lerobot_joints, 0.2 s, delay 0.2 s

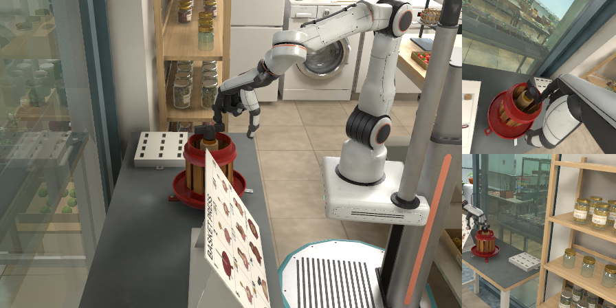R joints -43 -9 107 -63 85 57, 483 228 256, 2 0 -100, 88 -48 2, 56, tips 21 15 176, 21 121 178, 9 62 105, -14 57 94, -30 55 84. Torso joints 390. Base. Camera 388 1469 870, 7 -87 -49, -99 -10 2
{"j1.pos": -43.3, "j2.pos": -8.6, "j3.pos": 107.0, "j4.pos": -62.5, "j5.pos": 85.0, "j6.pos": 56.8, "grip.pos": 41, "thumb_x.pos": 21.1, "thumb_y.pos": 14.6, "thumb_z.pos": 176.4, "index_x.pos": 21.1, "index_y.pos": 121.4, "index_z.pos": 178.1, "middle_x.pos": 9.1, "middle_y.pos": 62.0, "middle_z.pos": 105.2, "ring_x.pos": -14.0, "ring_y.pos": 57.3, "ring_z.pos": 93.9, "little_x.pos": -29.9, "little_y.pos": 55.3, "little_z.pos": 84.4, "t1.pos": 390.4, "forward.pos": 0.0, "left.pos": 0.0, "turn_left.pos": 0.0}

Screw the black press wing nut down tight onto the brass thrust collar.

{"j1.pos": -47.5, "j2.pos": 0.1, "j3.pos": 98.2, "j4.pos": -65.1, "j5.pos": 90.9, "j6.pos": 59.1, "grip.pos": 40, "thumb_x.pos": 21.2, "thumb_y.pos": 14.6, "thumb_z.pos": 176.4, "index_x.pos": 20.8, "index_y.pos": 117.3, "index_z.pos": 177.9, "middle_x.pos": 8.8, "middle_y.pos": 62.0, "middle_z.pos": 104.6, "ring_x.pos": -14.1, "ring_y.pos": 57.4, "ring_z.pos": 93.7, "little_x.pos": -30.1, "little_y.pos": 55.4, "little_z.pos": 83.5, "t1.pos": 390.5, "forward.pos": 0.0, "left.pos": 0.0, "turn_left.pos": 0.0}
